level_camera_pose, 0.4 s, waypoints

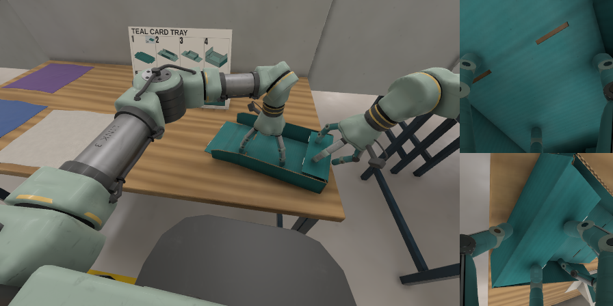R 277 403 356, -35 92 17, -84 -39 38, 74, tips 0 -42 147, 41 23 146, -40 23 146. L 120 460 434, 0 100 0, 43 0 90, 142, tips 0 82 146, 71 -41 147, -71 -41 147. Base. Head 10 48. Camera 1274, 0 75 66, 100 0 0
R569601339465592517416461538074t500500500i500500500m500500500 L530615358500600500543500590142t500500500i500500500m500500500 B500500500 E500500

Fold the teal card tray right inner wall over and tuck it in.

R570604339475596512413473540057t500502500i496498501m504497500 L530618359500600500543500590133t500498501i493506503m507503503
